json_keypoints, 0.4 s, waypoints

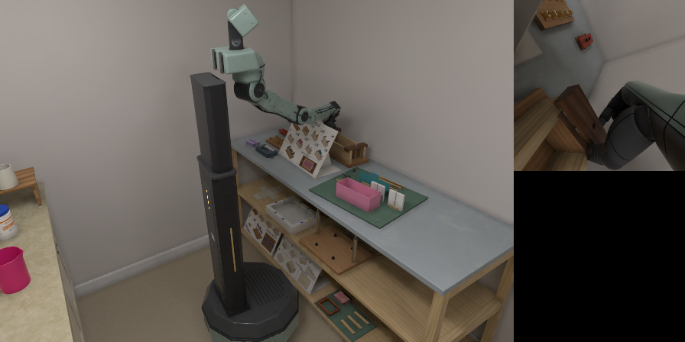R 815 372 135, 52 4 -85, -4 100 3, 20, tips 20 29 149, 20 82 150, 8 53 76, -14 51 68. Base. Camera -575 -1562 1080, 35 81 -47, 91 -42 -5
{"arm": {"points": [752.0, 366.8, 237.4, 815.3, 352.3, 134.6, 813.9, 392.0, 135.8], "thumb": [19.5, 29.1, 148.6], "index": [19.9, 82.4, 149.9], "middle": [8.2, 53.4, 76.5], "ring": [-13.5, 50.6, 67.6]}, "base": [0.0, 0.0, 0.000]}

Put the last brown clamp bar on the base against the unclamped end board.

{"arm": {"points": [752.1, 366.7, 233.9, 815.2, 360.1, 131.4, 814.3, 384.3, 132.1], "thumb": [20.7, 45.2, 145.4], "index": [22.0, 65.7, 145.9], "middle": [8.2, 53.4, 76.4], "ring": [-13.5, 50.7, 67.5]}}
